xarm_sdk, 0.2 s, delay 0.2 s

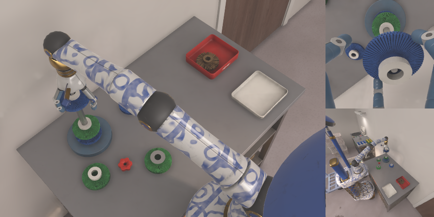R 679 116 276, 0 0 -100, 97 26 0, 102, tips 0 -55 147, 55 27 147, -54 27 147. Base. Camera -2 368 1232, 41 -36 -84, -70 -71 -3
arm.set_servo_cartesian([678.8, 116.5, 276.0, 180.0, 0.2, 105.1])
arm.set_gripper_position(608)
arm.move_thumb(0.0, -54.7, 147.3)
arm.move_index(54.8, 27.4, 147.3)
arm.move_middle(-54.1, 27.0, 147.3)
base.move(0.0, 0.0, 0.0)

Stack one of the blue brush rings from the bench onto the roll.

arm.set_servo_cartesian([679.2, 116.7, 270.1, 179.8, 0.2, 105.1])
arm.set_gripper_position(517)
arm.move_index(43.3, 25.1, 147.3)
arm.move_middle(-42.9, 25.1, 147.1)
base.move(0.0, 0.1, 0.0)
